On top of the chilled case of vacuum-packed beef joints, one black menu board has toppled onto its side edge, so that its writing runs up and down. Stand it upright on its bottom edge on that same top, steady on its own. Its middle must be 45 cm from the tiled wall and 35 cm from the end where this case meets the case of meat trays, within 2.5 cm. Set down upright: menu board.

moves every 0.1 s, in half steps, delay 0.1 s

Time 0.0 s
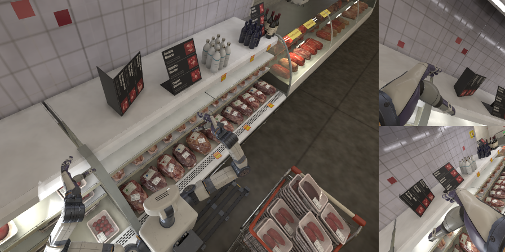C549 R530722446412538527525490596096t515488623i521606624m504606625r487607622l472604602e602781411 L397723373525529592591526467096t515512623i521394624m504394625r487393622l472396602e373789299

hold
R500496500 L500496500
R500486500e500486500 L500486500e500486500
R500472500e500472500 L500472500e500472500
R500460500e500460500 L500460500e500460500
R500450500e498450496 L500450500e502452502
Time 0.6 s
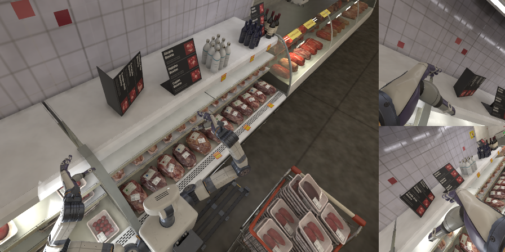C549 R530718446412538527525490596096t515488623i521606624m504606625r487607622l472604602e602776411 L397720373525529592591526467096t515512623i521394624m504394625r487393622l472396602e373784299

R500446500e498448496 L500446500e502448502
R500448500e498450498 L500448500e502450502
R500454498e500454500 L500454500e500454502
R500456500e500456500 L500456500e500456500
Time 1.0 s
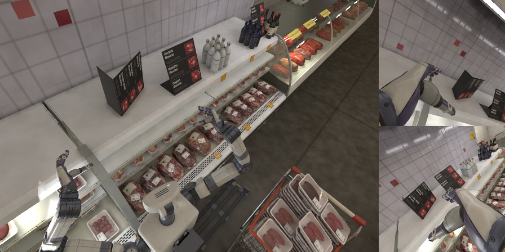C549 R530707446412538527525490596096t515488623i521606624m504606625r487607622l472604602e602766410 L397709373525529592591526467096t515512623i521394624m504394625r487393622l472396602e373774299

R500460500e502458500 L500460500e498458498
R500456500e500456500 L500456500e500456498
R500456500e500456500 L500456500e500456500
R500456500e500456500 L500456500e500456500
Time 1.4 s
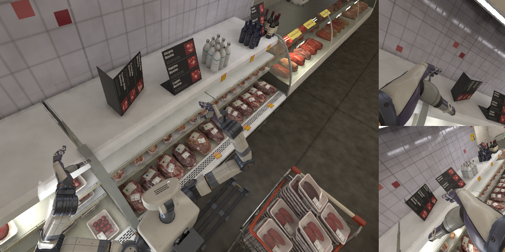C549 R530698446412538527525490596096t515488623i521606624m504606625r487607622l472604602e602757410 L397700373525529592591526467096t515512623i521394624m504394625r487393622l472396602e373765299

R500456500e500456500 L500456500e500456500
R500456500e500458502 L500456500e500456500
R500458500e500458502 L500458500e500458500
R500462500e502462502 L500462500e498462498
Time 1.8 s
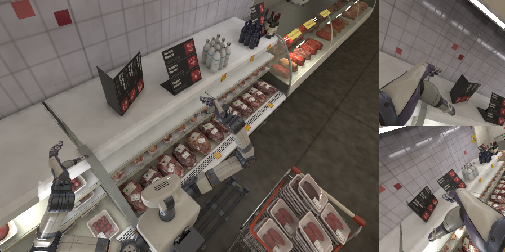C549 R530690446412538527525490596096t515488623i521606624m504606625r487607622l472604602e602748410 L397691373525529592591526467096t515512623i521394624m504394625r487393622l472396602e373757299

R500470500e504468506 L500470500e496468496
R500484500 L500484500
L500496500
hold
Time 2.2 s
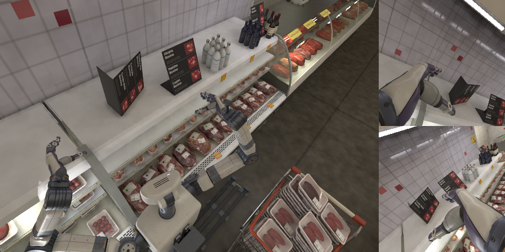C549 R530685446412538527525490596096t515488623i521606624m504606625r487607622l472604602e603745411 L397687373525529592591526467096t515512623i521394624m504394625r487393622l472396602e372753299

hold
hold
hold
B500499499
B500497494
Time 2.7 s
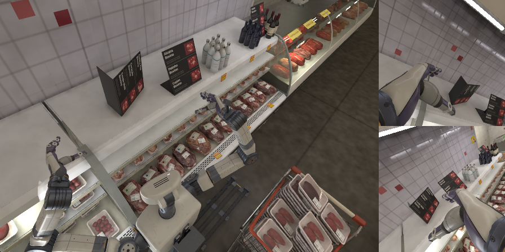C549 R530685446412538527525490596096t515488623i521606624m504606625r487607622l472604602e603744411 L397687373525529592591526467096t515512623i521394624m504394625r487393622l472396602e373752299

B500492486
B500487476
B500481466
B501476457
